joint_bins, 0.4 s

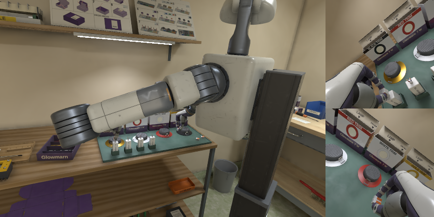R joints -7 27 -23 137 -6 -94 56, 393 -205 102, 4 8 -100, 92 -39 0, 4, tips 15 33 124, 16 60 126, 7 45 63, -10 43 56, -22 42 51. L joints 58 56 -84 115 27 -48 58, 534 168 117, 14 -5 -99, -92 36 -15, 0, tips 15 -36 124, 17 -57 125, 7 -43 71, -10 -40 63, -21 -39 56. Torso joints 790. Camera -190 697 564, 60 -74 -31, -76 -64 7

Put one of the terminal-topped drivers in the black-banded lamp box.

160 132 101 120 161 139 79 0 128 128 128 128 128 128 128 128 128 128 128 128 128 128 128 146 131 127 138 146 118 124 1 128 128 128 127 129 128 128 128 126 128 128 126 128 128 126 128
